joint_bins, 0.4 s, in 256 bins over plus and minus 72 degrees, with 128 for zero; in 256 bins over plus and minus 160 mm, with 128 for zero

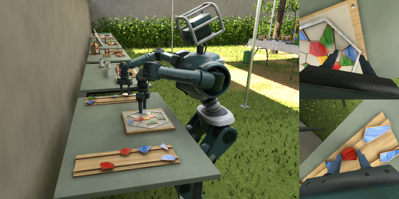R joints 111 78 -124 95 -87 77 133, 415 -472 837, 0 0 -100, -88 47 0, 47. L joints 101 -4 -108 94 -79 70 65, 348 -99 845, 0 0 -100, -50 -87 0, 65. Torso joints 321. Base. Camera 590 1256 1400, -20 -92 -34, -98 21 -1

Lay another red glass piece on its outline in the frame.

126 124 133 151 124 129 96 85 131 153 124 143 125 127 121 152 128 128 128 128
